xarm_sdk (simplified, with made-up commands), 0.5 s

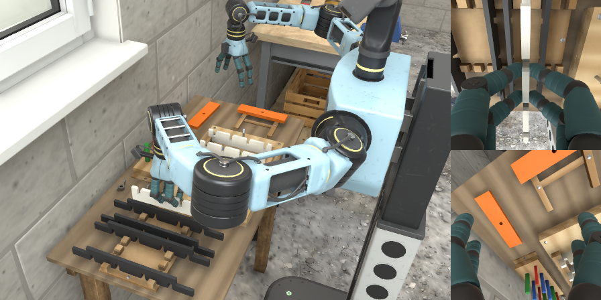R 484 -341 141, 0 0 -100, -87 50 0, 112, tips 19 -66 131, 19 66 131, -19 66 131, -19 -66 131. L 424 250 97, -2 1 -100, 0 -100 -1, 2, tips 18 9 131, 19 -9 131, -19 -9 131, -19 9 130. Base. Camera 38 969 836, 27 -76 -59, -93 -36 4
right.set_servo_cartesian([483.5, -340.6, 140.5, 179.9, -0.1, -120.1])
right.set_gripper_position(850)
right.move_thumb(18.6, -65.9, 131.1)
right.move_index(18.6, 65.7, 131.2)
right.move_middle(-18.6, 65.7, 131.2)
right.move_ring(-18.6, -65.8, 131.2)
left.set_servo_cartesian([424.2, 250.5, 96.6, -179.7, 1.2, 0.1])
left.set_gripper_position(15)
left.move_thumb(18.5, 8.9, 130.6)
left.move_index(18.6, -9.3, 131.3)
left.move_middle(-18.6, -8.9, 130.6)
left.move_ring(-18.6, 9.4, 130.1)
base.move(0.0, 0.0, 0.0)

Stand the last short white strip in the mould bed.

right.set_servo_cartesian([483.5, -340.7, 140.5, 179.8, 0.0, -120.1])
right.move_thumb(18.6, -65.8, 131.2)
right.move_ring(-18.6, -65.7, 131.2)
left.set_servo_cartesian([392.4, 120.7, 96.2, -180.1, 2.7, 0.0])
left.set_gripper_position(0)
left.move_thumb(18.5, -5.6, 123.2)
left.move_index(18.6, 14.0, 118.6)
left.move_middle(-18.6, 12.6, 119.2)
left.move_ring(-18.6, -9.7, 120.1)
